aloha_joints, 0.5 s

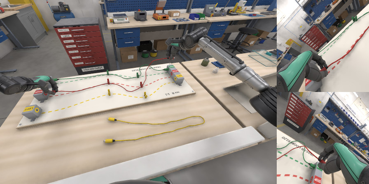R joints 72 35 -57 74 48 -55 23, 707 -192 157, 24 4 -97, 95 18 24, 8, tips 15 33 124, 24 54 125, 6 57 126, -10 43 56, -22 42 51. L joints 62 88 -75 101 56 -33 37, 518 476 53, 16 6 -98, -98 -10 -17, 8, tips 15 -33 125, 24 -55 125, 7 -57 124, -10 -42 56, -22 -42 51. Torso joints 295. Base. Head 0 42. Camera 115 0 471, 69 0 -73, 0 -100 0
[1.089, 1.533, -1.306, 1.755, 0.974, -0.570, 0.653, 0.08, 0.015, -0.033, 0.125, 0.024, -0.055, 0.125, 0.007, -0.057, 0.124, -0.010, -0.042, 0.056, -0.022, -0.042, 0.051, 1.265, 0.619, -0.991, 1.284, 0.838, -0.968, 0.409, 0.08, 0.015, 0.033, 0.124, 0.024, 0.054, 0.125, 0.006, 0.057, 0.126, -0.010, 0.043, 0.056, -0.022, 0.042, 0.051, 0.295, 0.000, 0.000, 0.000, 0.001, 0.739]

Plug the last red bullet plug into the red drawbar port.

[1.088, 1.531, -1.308, 1.754, 0.972, -0.568, 0.656, 0.00, 0.018, -0.057, 0.116, 0.021, -0.045, 0.121, 0.006, -0.045, 0.118, -0.010, -0.042, 0.056, -0.021, -0.041, 0.052, 1.248, 0.496, -1.060, 1.154, 0.745, -0.925, 0.506, 0.00, 0.018, 0.058, 0.115, 0.021, 0.044, 0.121, 0.005, 0.046, 0.120, -0.010, 0.043, 0.056, -0.022, 0.041, 0.051, 0.296, 0.000, 0.000, 0.000, 0.001, 0.739]
